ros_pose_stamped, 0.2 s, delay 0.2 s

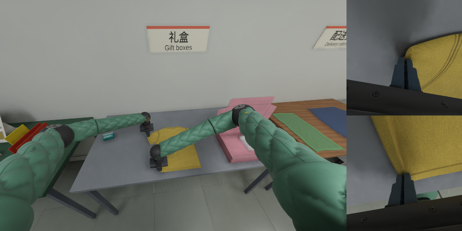R 551 55 25, 1 0 -100, 6 -100 0, 2. L 869 160 29, 0 0 -100, 6 -100 0, 3. Base. Camera 154 -5 819, 78 -6 -63, -8 -100 0
right_pose: {position: {x: 0.5509, y: 0.0546, z: 0.0255}, orientation: {x: -1.000, y: -0.031, z: -0.003, w: 0.000}}
right_gripper: {position: 0.0024}
left_pose: {position: {x: 0.8693, y: 0.1604, z: 0.0294}, orientation: {x: 1.000, y: 0.031, z: 0.000, w: 0.001}}
left_gripper: {position: 0.0031}
base: {forward: 0.0000, left: 0.0000, turn_left: 0.000}

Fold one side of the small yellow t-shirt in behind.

right_pose: {position: {x: 0.5384, y: 0.0957, z: 0.0238}, orientation: {x: -1.000, y: -0.031, z: -0.002, w: 0.001}}
right_gripper: {position: 0.0041}
left_pose: {position: {x: 0.8571, y: 0.2020, z: 0.0273}, orientation: {x: 1.000, y: 0.032, z: -0.001, w: 0.000}}
left_gripper: {position: 0.0043}
